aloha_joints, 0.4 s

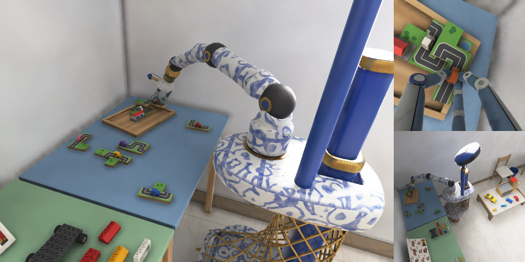R joints 40 74 2 44 17 38 54, 668 -424 805, 45 -10 -89, -25 -97 -2, 8, tips 0 -25 146, 5 0 147, -5 0 147. Torso joints 534. Base. Camera 84 826 1436, 23 -83 -51, -95 -31 7
[0.690, 1.295, 0.029, 0.776, 0.305, 0.658, 0.936, 0.05, 0.000, -0.025, 0.146, 0.005, 0.000, 0.147, -0.005, 0.000, 0.147, 0.534, 0.000, 0.000, 0.000]

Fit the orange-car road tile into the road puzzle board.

[0.667, 1.284, 0.009, 0.837, 0.303, 0.572, 0.957, 0.17, 0.000, -0.008, 0.138, -0.023, -0.013, 0.125, 0.023, -0.013, 0.125, 0.534, 0.000, 0.000, 0.000]
